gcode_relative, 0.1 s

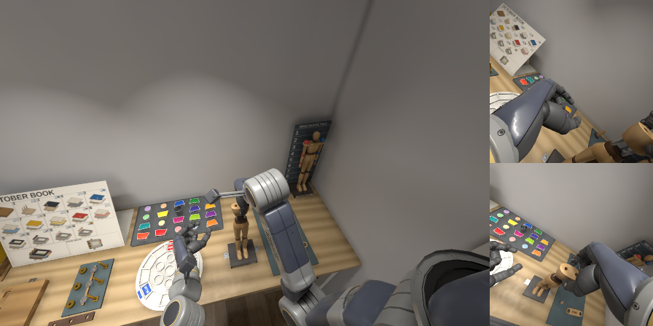R 438 -76 1143, -1 8 -100, 100 -2 -1, 15, tips 15 25 124, 15 66 125, 6 45 63, -10 42 56, -22 42 51. L 429 50 1077, 72 -61 -34, -65 -76 0, 17, tips 15 -24 124, 15 -69 126, 6 -43 75, -10 -40 66, -22 -39 60. Base. Camera 113 -17 1634, 71 -16 -69, -21 -98 0

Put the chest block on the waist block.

T1 G91 G1 X-0.4 Y-0.2 Z-9.6 A0.0 B0.0 C0.0 S0.4
T2 G91 G1 X0.0 Y0.0 Z0.0 A0.0 B0.0 C0.0 S17.0
